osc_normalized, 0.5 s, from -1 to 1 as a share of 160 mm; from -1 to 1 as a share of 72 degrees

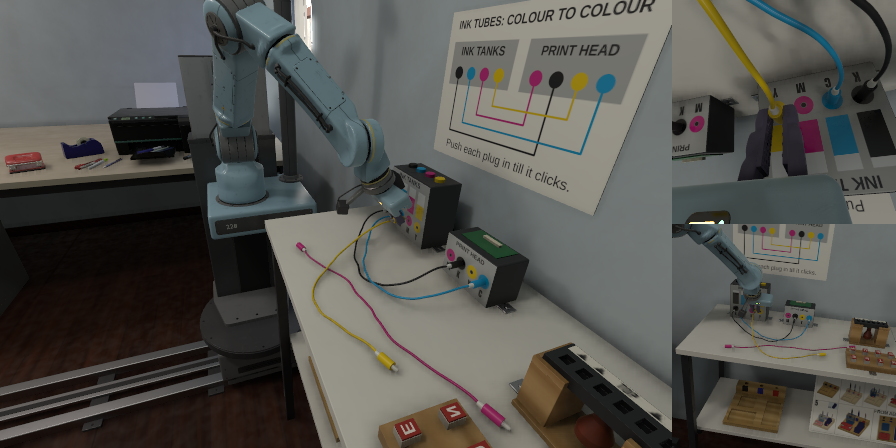R 518 295 75, -1 50 -86, -100 -1 1, 11. Camera 1091 -53 388, -84 30 -46, 33 94 2

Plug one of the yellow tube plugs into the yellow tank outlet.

[0.056, 0.071, -0.126, 0.000, 0.000, 0.000, 1.00]
